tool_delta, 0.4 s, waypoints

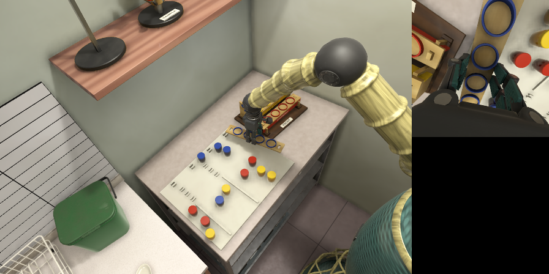R 72 1022 798, 0 100 0, -54 0 -84, 53. Base. Camera 1123, -13 77 62, 99 16 0

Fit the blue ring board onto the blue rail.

R475424428500501450494 B500500500
